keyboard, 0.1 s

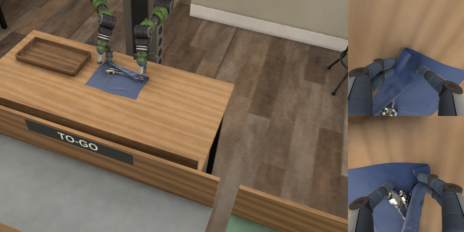R -331 1312 1617, 0 100 0, 37 0 93, 48, tips 0 -31 146, 12 30 147, -12 38 145. L -119 1311 1528, 0 100 0, -6 0 -100, 43, tips 0 30 145, 12 -30 146, -12 -30 146. Base. Camera 1347, 3 73 68, 100 -4 0

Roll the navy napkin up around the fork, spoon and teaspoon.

R> a1 r3 s1 x3 middle 0 -3 0 L> r3
